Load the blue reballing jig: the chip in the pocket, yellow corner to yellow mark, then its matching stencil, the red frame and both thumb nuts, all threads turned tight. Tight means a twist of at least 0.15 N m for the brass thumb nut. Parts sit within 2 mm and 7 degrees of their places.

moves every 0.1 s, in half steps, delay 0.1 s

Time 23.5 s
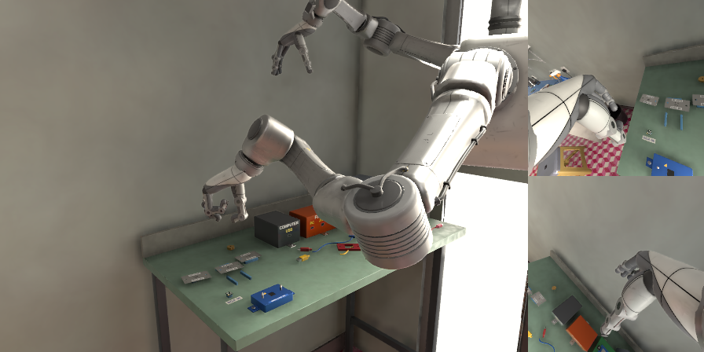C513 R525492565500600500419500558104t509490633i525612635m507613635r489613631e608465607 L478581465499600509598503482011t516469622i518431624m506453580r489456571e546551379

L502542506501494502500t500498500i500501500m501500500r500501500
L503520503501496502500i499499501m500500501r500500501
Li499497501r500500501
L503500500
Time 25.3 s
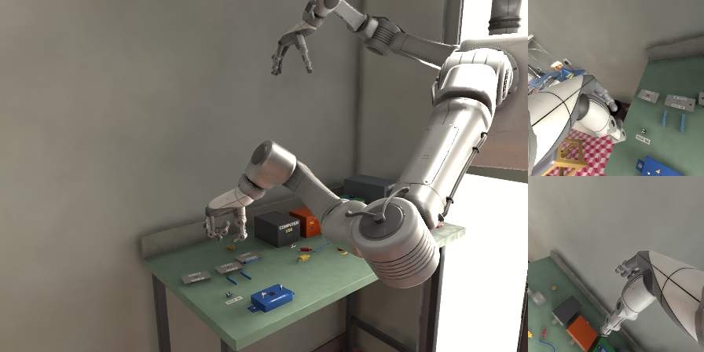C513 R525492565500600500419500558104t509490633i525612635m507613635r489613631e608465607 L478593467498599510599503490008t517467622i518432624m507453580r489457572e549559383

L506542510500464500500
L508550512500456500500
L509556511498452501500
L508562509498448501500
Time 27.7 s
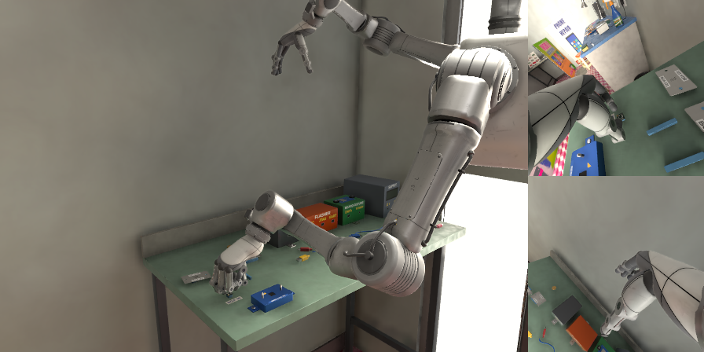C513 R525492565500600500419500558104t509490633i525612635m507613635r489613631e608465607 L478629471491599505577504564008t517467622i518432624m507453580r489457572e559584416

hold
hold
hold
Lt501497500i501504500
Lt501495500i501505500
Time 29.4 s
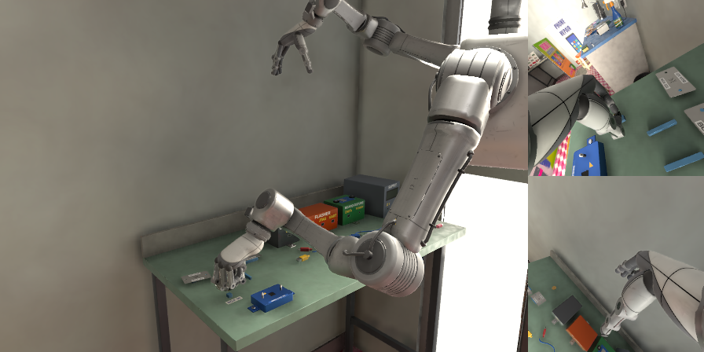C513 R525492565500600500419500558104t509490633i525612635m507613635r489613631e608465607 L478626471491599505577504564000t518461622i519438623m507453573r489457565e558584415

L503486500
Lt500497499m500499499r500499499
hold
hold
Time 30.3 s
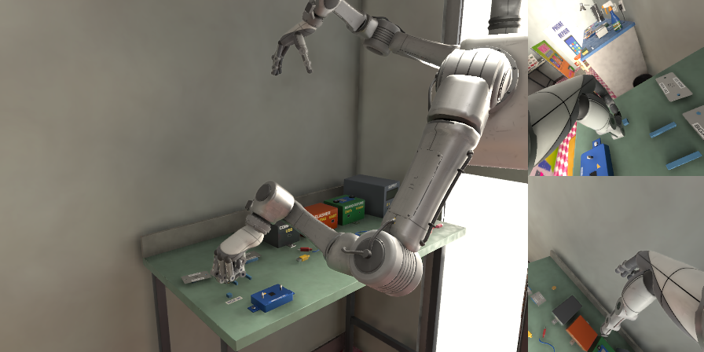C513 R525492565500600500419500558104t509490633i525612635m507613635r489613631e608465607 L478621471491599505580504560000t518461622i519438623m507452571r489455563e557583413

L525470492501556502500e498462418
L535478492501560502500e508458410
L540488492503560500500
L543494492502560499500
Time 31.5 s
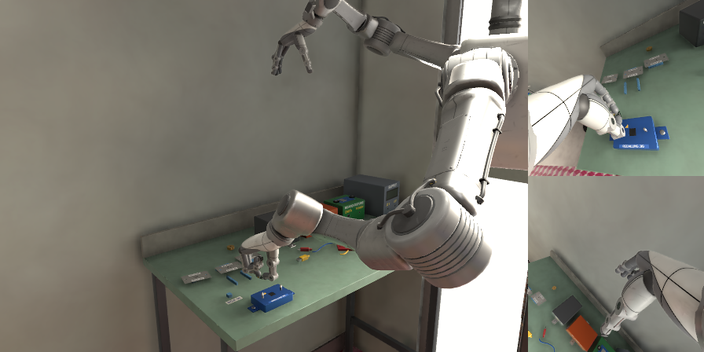C513 R525492565500600500419500558104t509490633i525612635m507613635r489613631e608465607 L499617466502599511583504444000t518461622i519438623m507452571r489455563e558550369

L525518495503544497500
L516514497502532499500
L510510497502522499500
hold
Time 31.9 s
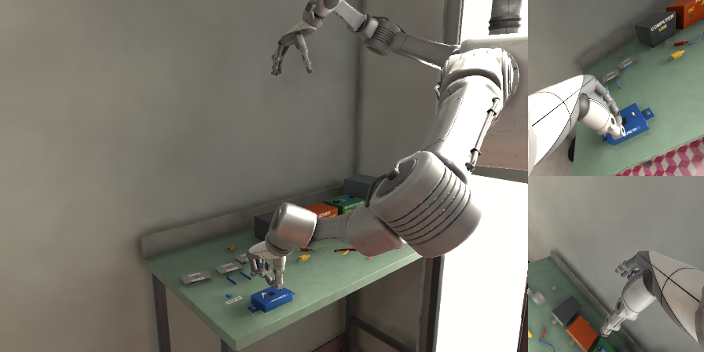C513 R524492565500600500419500558104t509490633i525612635m507613635r489613631e608465607 L504621465506599510561505421000t518461622i519438623m507452571r489455563e551538366

hold
hold
hold
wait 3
L501504502
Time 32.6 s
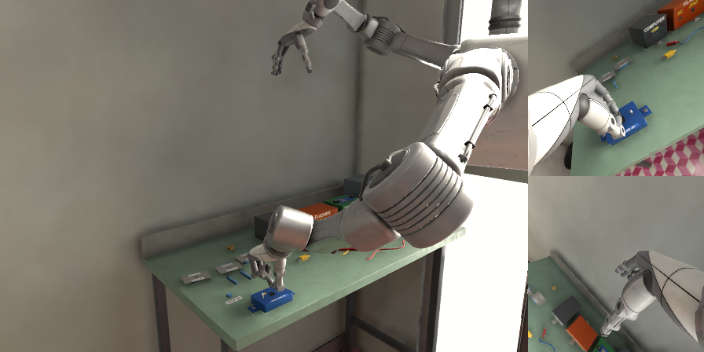C513 R525492565500600500419500558104t509490633i525612635m507613635r489613631e608465607 L504622465507599510557505418000t518461622i519438623m507452571r489455563e550536367

L501510502
L500514500
L500514500
L501512502
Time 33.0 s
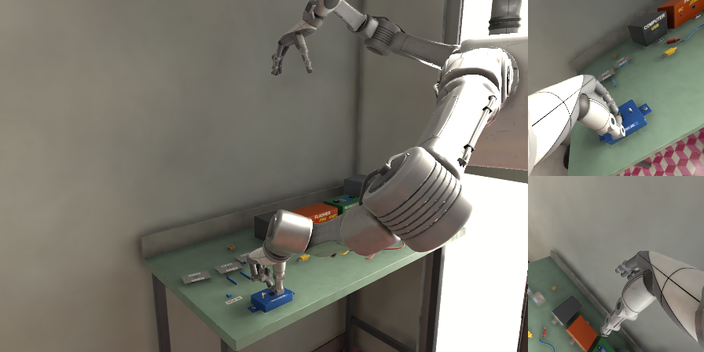C513 R525492565500600500419500558104t509490633i525612635m507613635r489613631e608465607 L504624465507599511557505418000t518461622i519438623m507452571r489455563e550538367

L503512500
hold
hold
hold
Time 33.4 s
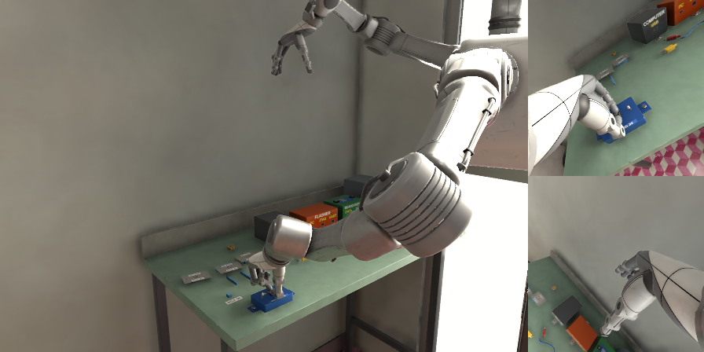C513 R525492565500600500419500558104t509490633i525612635m507613635r489613631e608465607 L504627465507599510557505418000t518461622i519438623m507452571r489455563e550540368

Lt500498499i500502499m500500501
Lt500501500i500499500m500500502r500501503
Lt499504500i499496500m500503505r500501506
Lt499505501i499495501m500501505r500501506
Lr500501505
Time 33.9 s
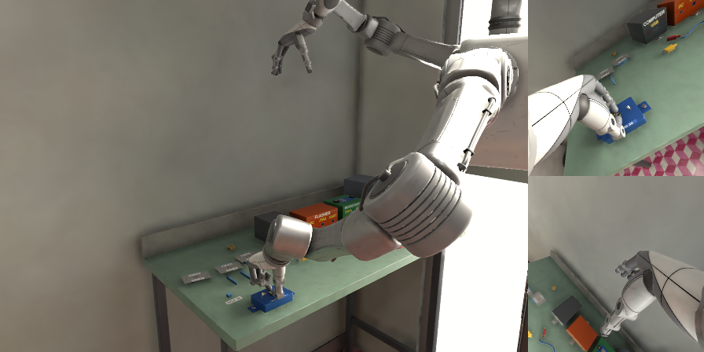C513 R525492565500600500419500558104t509490633i525612635m507613635r489613631e608465607 L504627465507599510557505418002t517463622i519436623m507454574r489456567e550540368

Lm500500502
L503496500m500500502
L503492500m500500502r500500501
L503490500m500500502
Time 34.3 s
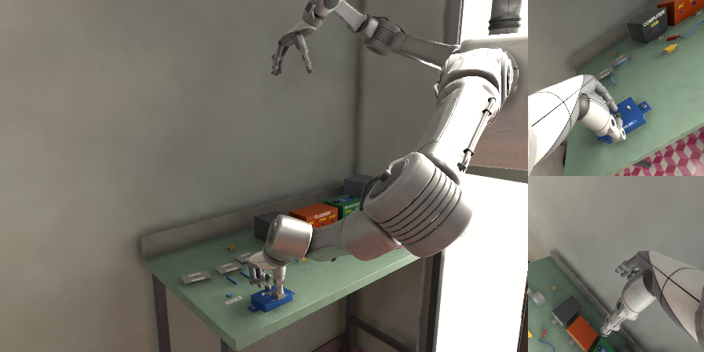C513 R525492565500600500419500558104t509490633i525612635m507613635r489613631e608465607 L504626465507599510557505418006t517466623i518433624m507454577r489457571e550540368

L503490500m500500502
L503492500m500499502
hold
hold
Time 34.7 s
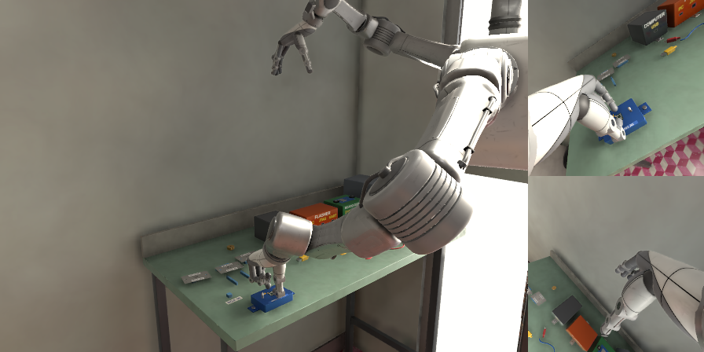C513 R525492565500600500419500558104t509490633i525612635m507613635r489613631e608465607 L504625465507599510557505418007t517466623i518433624m507453580r489457571e550539368

hold
Lt501496500i501504500
Lt501494500i501506500
hold
Lt501494500i500506500
Lt501494500i500506500
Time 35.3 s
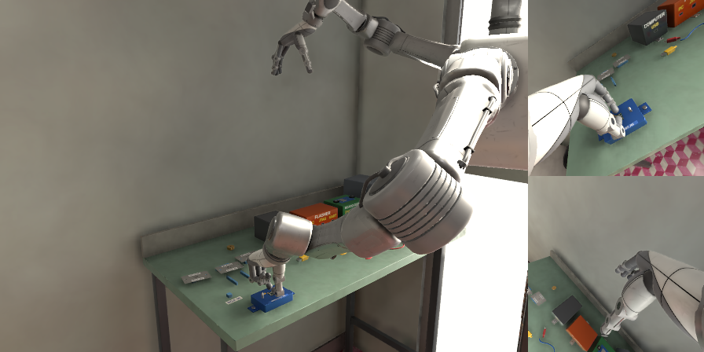C513 R525492565500600500419500558104t509490633i525612635m507613635r489613631e608465607 L504625465507599510557505418000t518461623i519437624m507453580r489457571e550539368

Lt501494500i501506500
L499500498t500497499i500503498
L493506495t501494498i501506497m500500497r500500497
L493508495t501496498i501505497
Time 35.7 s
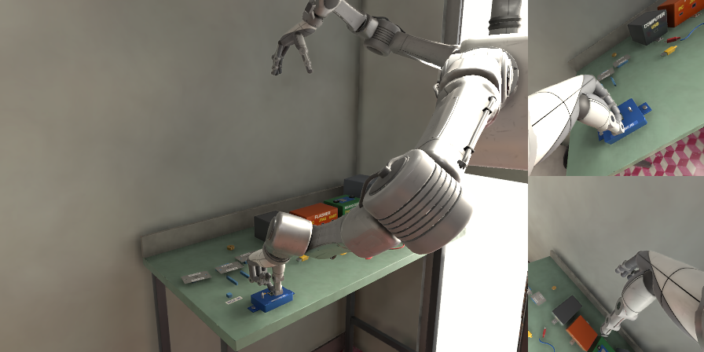C513 R525492565500600500419500558104t509490633i525612635m507613635r489613631e608465607 L504625465507599510557505418000t519456623i519442625m507453580r489457571e550539368

L497510497i501504499m500500496r500500497
L506508500m500500497r500500497
L511504501m500500497r500499497
L513504502
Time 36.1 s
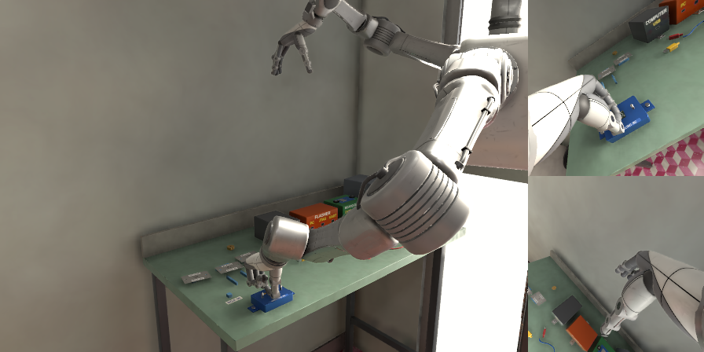C513 R525492565500600500419500558104t509490633i525612635m507613635r489613631e608465607 L502627464507599511557505418000t519456622i520444623m507453576r489457568e550539368

Li500502499
L504504505t500497499
L501502507t501496498i501503498m500500499
L498502507t501495499i501504499m500500498r500499498
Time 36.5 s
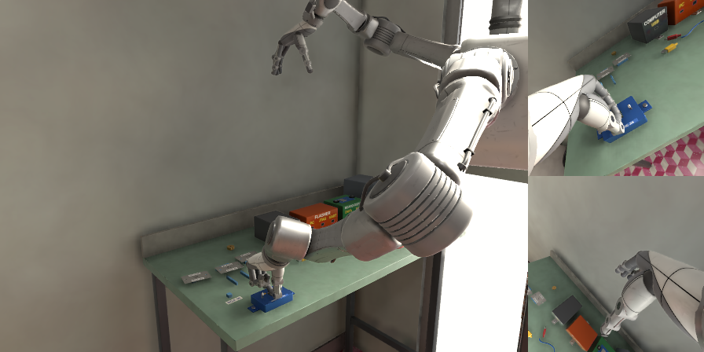C513 R525492565500600500419500558104t509490633i525612635m507613635r489613631e608465607 L503627465507599511557505418000t519456622i520444623m507453574r489456566e550540368

L497502503
L497502497i500504499m500500498r500499498
L498504494t501494498
L498502494
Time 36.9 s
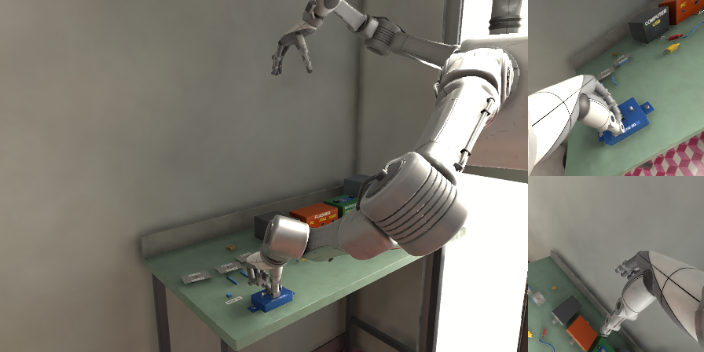C513 R525492565500600500419500558104t509490633i525612635m507613635r489613631e608465607 L502627465507599511557505418000t519456622i520444623m507453572r489455564e549540369

L499498496m500499499r500500499
L500488494
L504472489t501494498
L507470489
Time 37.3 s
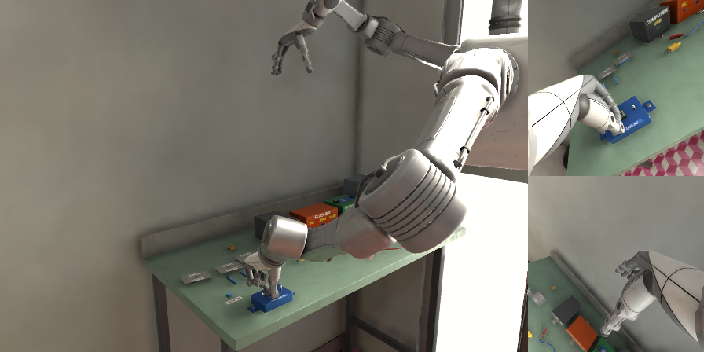C513 R524492565500600500419500558104t509490633i525612635m507613635r489613631e608465607 L501626464507599510557505418000t519455622i520444624m507452571r489455563e549538368

L506482495
hold
hold
Lt500496499i500503498
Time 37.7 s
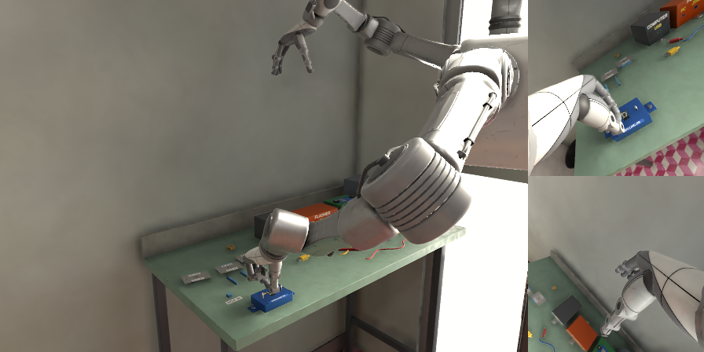C513 R525492565500600500419500558104t509490633i525612635m507613635r489613631e608465607 L502622463507599510557505418000t519455622i520444624m507452571r489455562e549535367

Lt501497499m500501501r500500501
Lm500501502r500501502
hold
L503500500i501503499
L506512508m500500501r500500501
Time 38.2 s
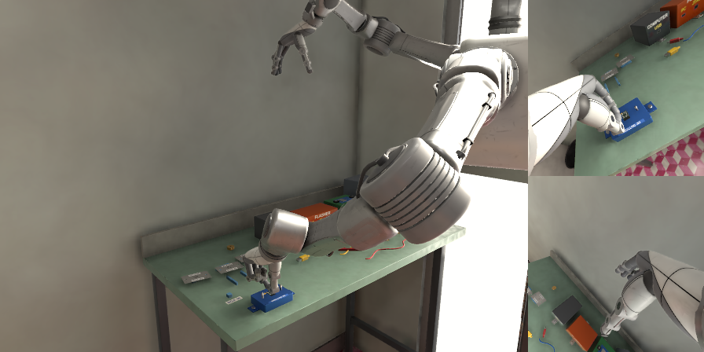C513 R525492565500600500419500558104t509490633i525612635m507613635r489613631e608465607 L502623463507599510557505418000t519455622i519443624m507453572r489455564e549535367

L509524514t501498499
L508524512i500503498
L507514505
L509506498
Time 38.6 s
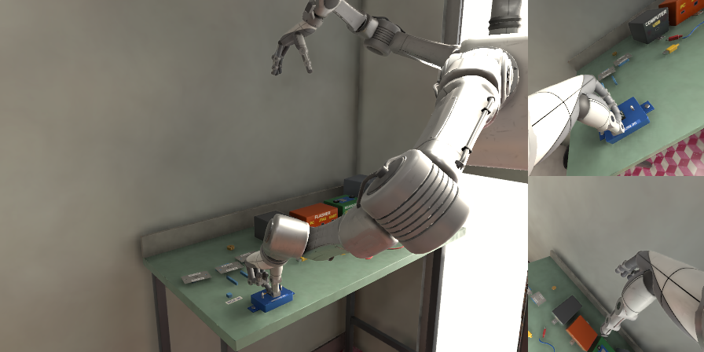C513 R525492565500600500419500558104t509490633i525612635m507613635r489613631e608465607 L502626465507599511557505418000t519456622i520443624m507453573r489455565e549539368

L512504495t501496499i501503499
L509502498t501495499i501504499m500500499r500500499
L504502502
L500502506t501495498m500499498r500499498
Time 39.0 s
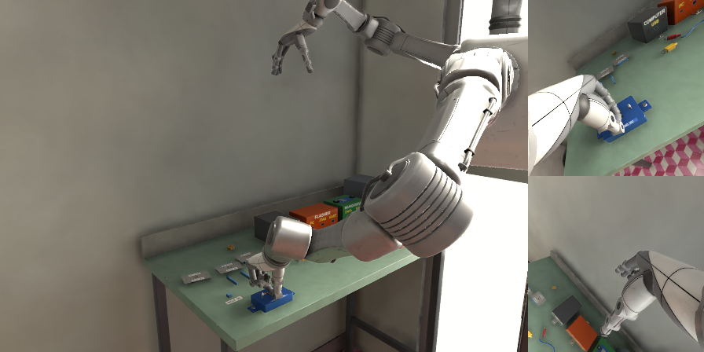C513 R525492565500600500419500558104t509490633i525612635m507613635r489613631e608465607 L503627464507599511557505418000t519455622i520443623m507453573r489455565e550540368

L498502507
L497502503i500504498
L496502498
L496502495
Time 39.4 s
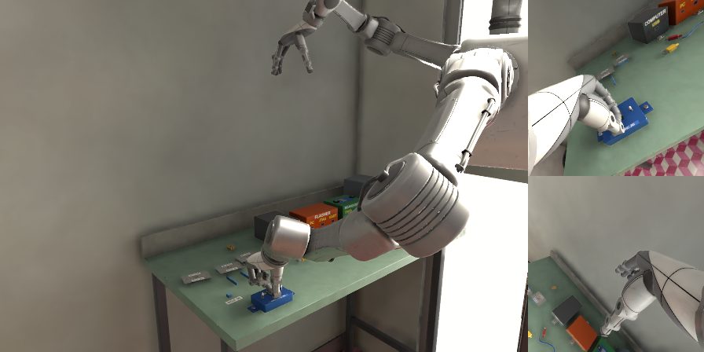C513 R525492565500600500419500558104t509490633i525612635m507613635r489613631e608465607 L503627465507599511557505418000t519456622i520444623m507452571r489454563e550540369

R503498500 L496502495
L499498496
L500492494
L504480492
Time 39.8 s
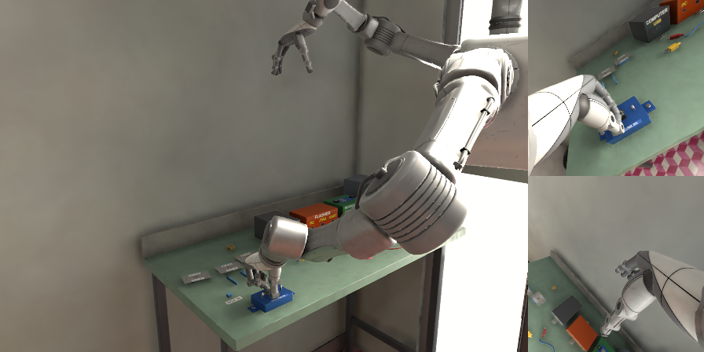C513 R525492565500600500419500558104t509490633i525612635m507613635r489613631e608465607 L502627465507599511557505418000t519456622i520444623m507452571r489454563e549539369

L505468488
L505474490
hold
hold
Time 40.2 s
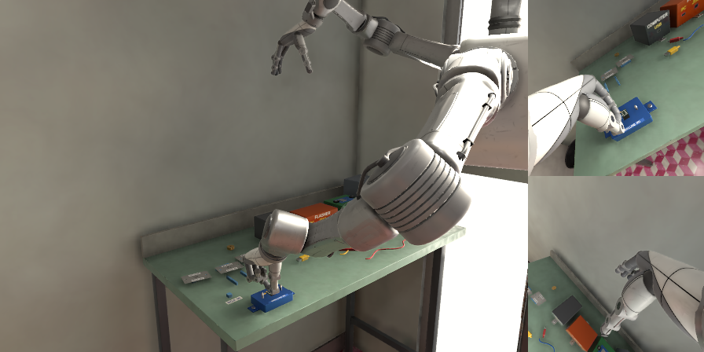C513 R525492565500600500419500558104t509490633i525612635m507613635r489613631e608465607 L502623463507599510557505418000t519456622i520444623m507452571r489454563e549535366

hold
Lt500496499i500503499
Lm499501501r500501501
L504502505
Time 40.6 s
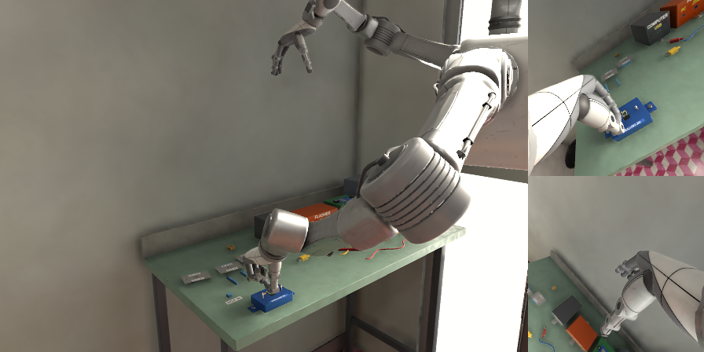C513 R524492565500600500419500558104t509490633i525612635m507613635r489613631e608465607 L502623463507599510557505418000t519456622i520444623m507452571r489454563e549535367

L505508512t501497499i501503499m500501502r500501502
L506514516
L506516513m500500501
L506516508i500502498
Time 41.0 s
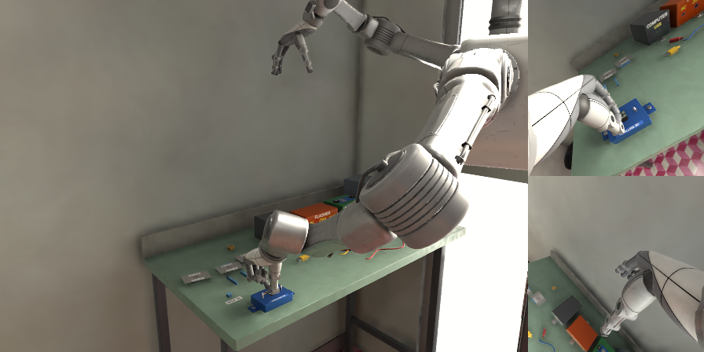C513 R525492565500600500419500558104t509490633i525612635m507613635r489613631e608465607 L502624465507599511557505418000t519456623i520443624m507453573r489456565e549538368

L504512502
L504506499
L505502496500502500500t501496499i501504499
L505502496m500499499r500499499
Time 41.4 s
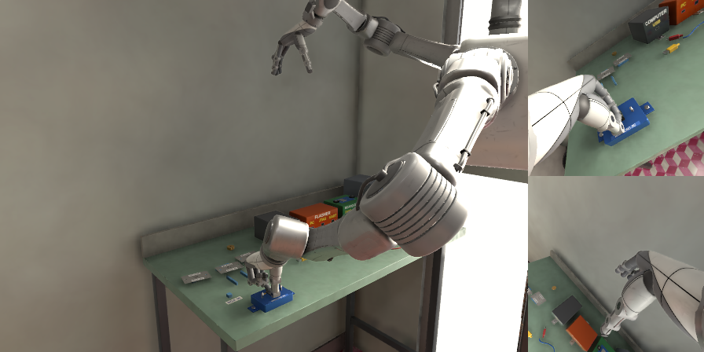C513 R525492565500600500419500558104t509490633i525612635m507613635r489613631e608465607 L502627466507599511557505418000t519456622i520443623m507453573r489456565e549540369

L505502496497502500500t501495498r500499498
L507502496m500499498
L507502496500502500500i500504498
L506502495t501494498i500505498m500500499
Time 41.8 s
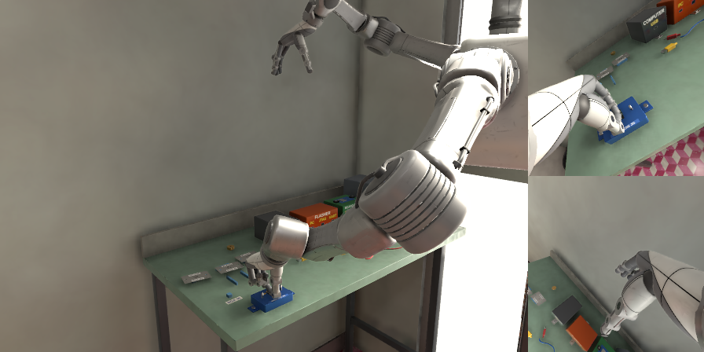C513 R525492565500600500419500558104t509490633i525612635m507613635r489613631e608465607 L503627465507599510556504417000t519455622i520444623m507452572r489455563e549539369

L506502495500502500500
L506500495
L506502495500502500500
L505502496500502500500i501505498
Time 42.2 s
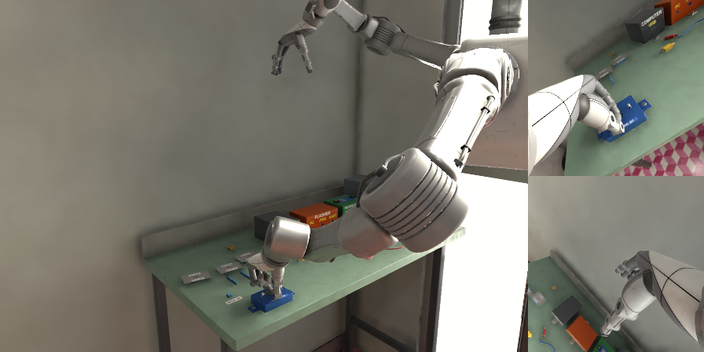C513 R525492565500600500419500558104t509490633i525612635m507613635r489613631e608465607 L504627464507599510555504417000t519455622i520444623m507452571r489455563e549538368

hold
L503498497t500497499i500504499m500500501
L503494497i500503499r500500501
L499484496m500501502
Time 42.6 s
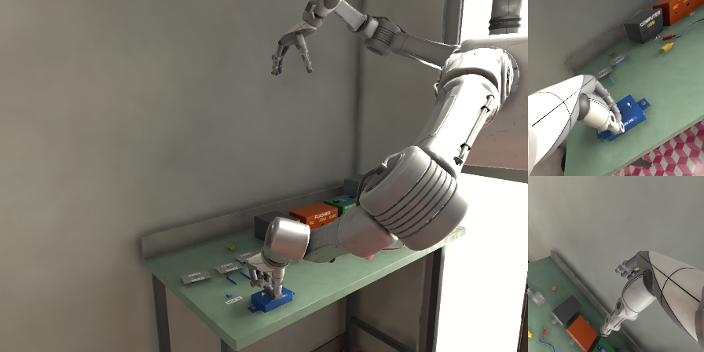C513 R525492565500600500419500558104t509490633i525612635m507613635r489613631e608465607 L504627464507599510554505416000t519455622i519443624m507452571r489455563e549538368

L490472495t501497499i501503498r500501502
L489470496
Lt501498499
Li500502499
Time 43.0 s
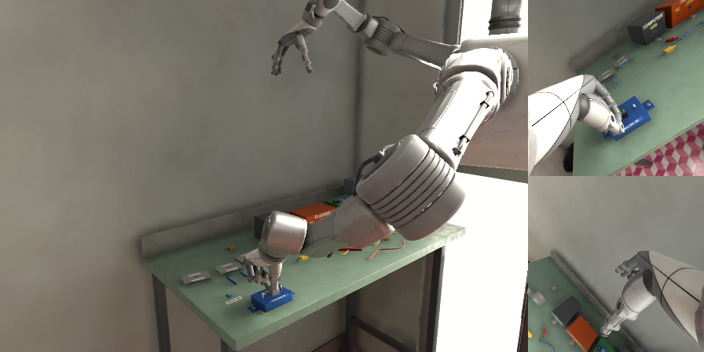C513 R525492565500600500419500558104t509490633i525612635m507613635r489613631e608465607 L502623463507599510554504416000t519455622i520443624m507453573r489455565e547533367

Lm500500501
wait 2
L503500503498498501500t500499499i500501499
L504502507498494501500t499505500i500494500m500500502r500500503
L506506510498492501500t498512500i499488500r500501505
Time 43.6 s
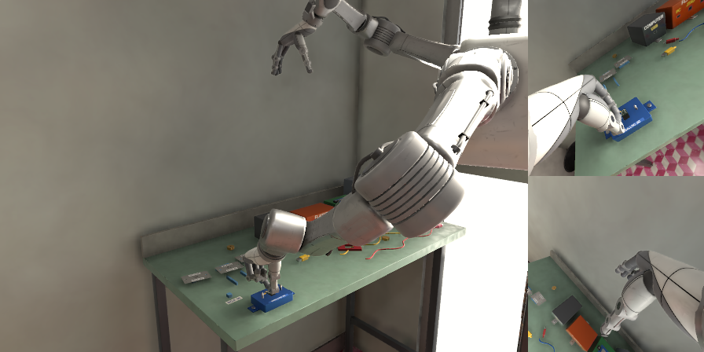C513 R525492565500600500419500558104t509490633i525612635m507613635r489613631e608465607 L502623463507599510555504416000t519456622i519443624m507453573r489456565e547533367

L506508513498490501500t498513500i498487500m500500502r500501506
L506508510497492500500m500500502
L505508509m500500505
L504506505500498500500t500501500
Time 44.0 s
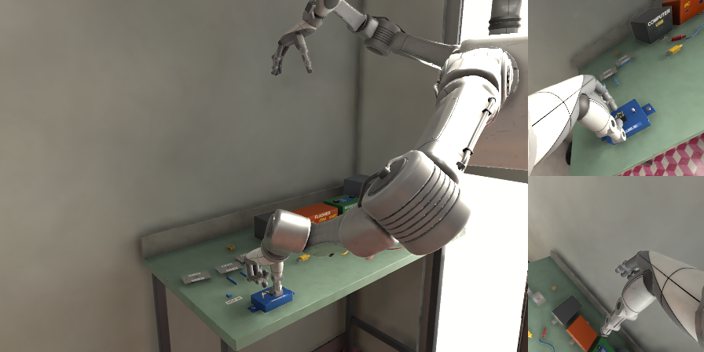C513 R525492565500600500419500558104t509490633i525612635m507613635r489613631e608465607 L502625465507599509560503420011t517468622i518430624m507453576r489457571e550539368

L503508503i500501500
L503506500
L503506500
hold
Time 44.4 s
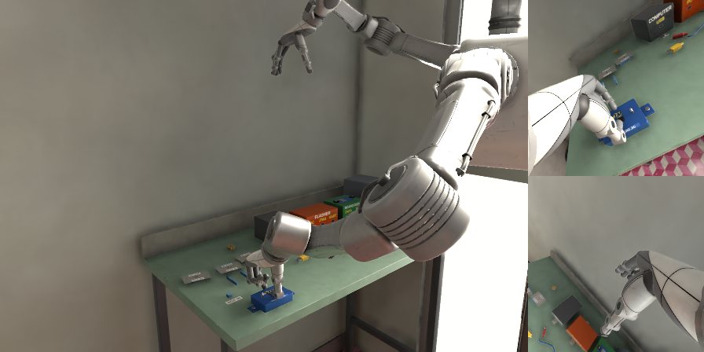C513 R524492565500600500419500558104t509490633i525612635m507613635r489613631e608465607 L502626466507599509560503420012t516469622i518429624m507453580r489457572e550542369

Lt500499500
Lt500498500i500502500r500500499
Lt500496499i501504498m500500497r500500497
Li501504499
Lt500498500m500500496r500500497
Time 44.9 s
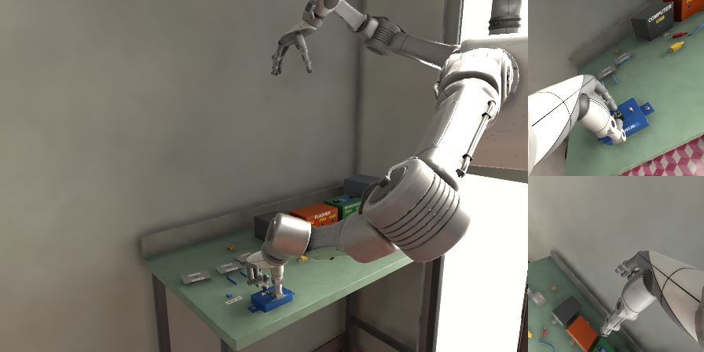C513 R525492565500600500419500558104t509490633i525612635m507613635r489613631e608465607 L502627466507599509560503420008t517467621i518432623m507453579r489457570e550542369

Lt499502501i499497501m499500502r500500502
L504498502i499497501
L506500500
Lt500503501
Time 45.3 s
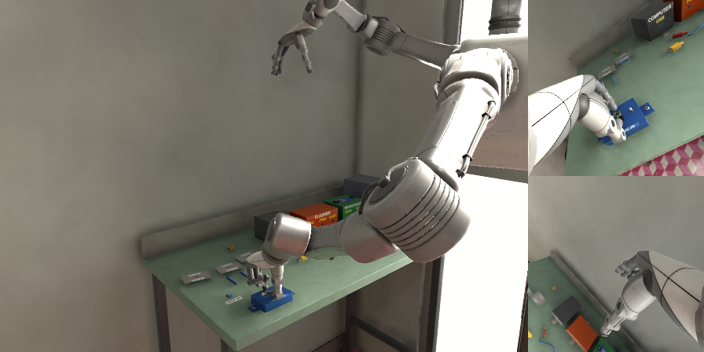C513 R525492565500600500419500558104t509490633i525612635m507613635r489613631e608465607 L503627466507599509560503420009t517467622i518431623m506453579r489457571e550542369

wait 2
L504500499
L506500498t500503501
L506500495
L506500495
L506500495i500500501
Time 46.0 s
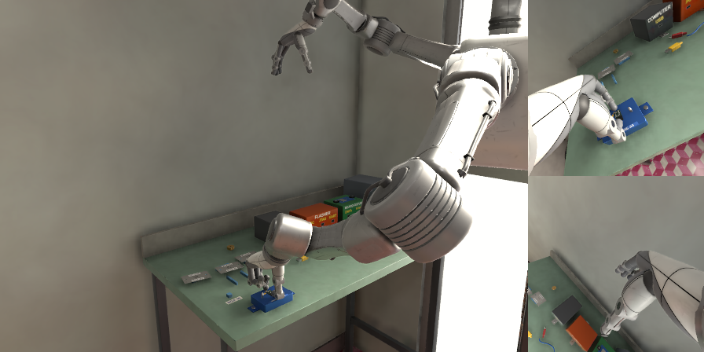C513 R525492565500600500419500558104t509490633i525612635m507613635r489613631e608465607 L503627465507599509560503420010t517468622i518430623m506453580r489457571e551542369

L506500495t500503501
L506500495
L507500496
hold
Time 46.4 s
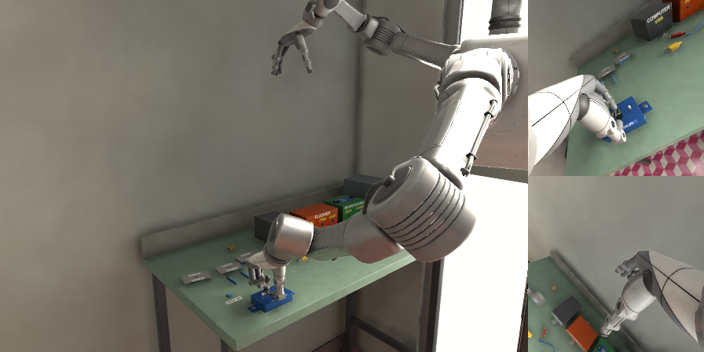C513 R525492565500600500419500558104t509490633i525612635m507613635r489613631e608465607 L504627465506599509560503420011t516469622i518430624m506453580r489457571e552542368

hold
Li500500499
hold
hold
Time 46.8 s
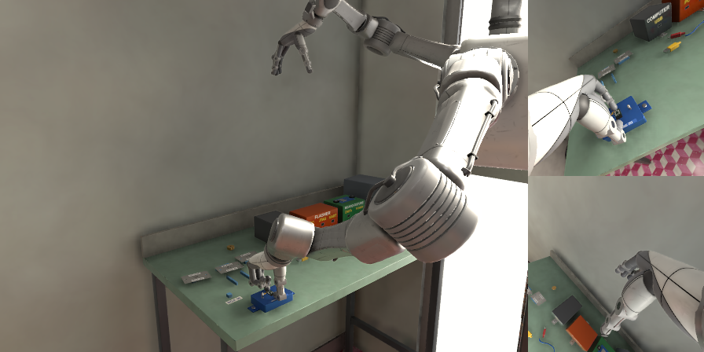C513 R525492565500600500419500558104t509490633i525612635m507613635r489613631e608465607 L504627464507599509560503420012t516469622i518430624m506453580r489457571e552542368

L504500499t500501501
hold
L504500499497500500500
L504498499495500497500t500501501
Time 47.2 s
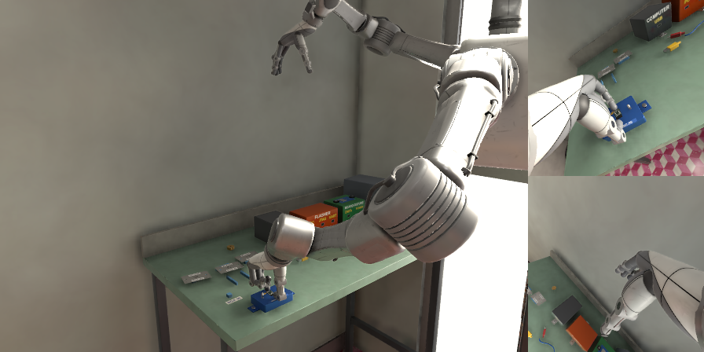C513 R525492565500600500419500558104t509490633i525612635m507613635r489613631e608465607 L504627464507599509560503420011t516469622i518430623m506453580r489457571e552542368

hold
L504498499
hold
L505498496
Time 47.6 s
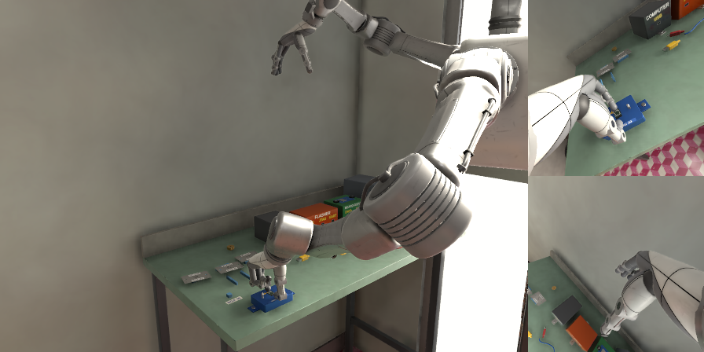C513 R524492565500600500419500558104t509490633i525612635m507613635r489613631e608465607 L504627464508599506561500420011t516469623i518430623m506453580r489457571e550540368

L505498496
L506498498
L504498499t500500499
hold
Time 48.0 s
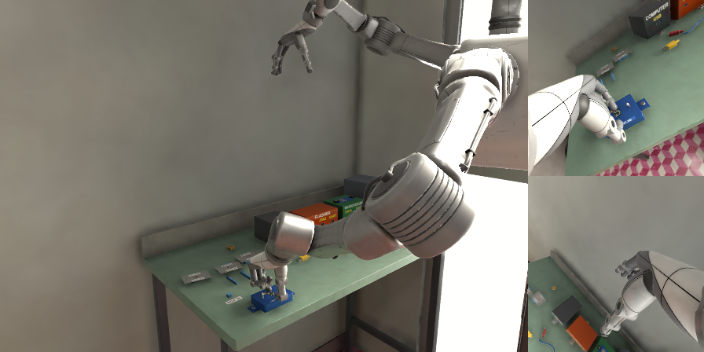C513 R525492565500600500419500558104t509490633i525612635m507613635r489613631e608465607 L505627463508599507560500420011t516469623i518430623m506453580r489457571e551540368

hold
hold
L504498499
hold
L504498499
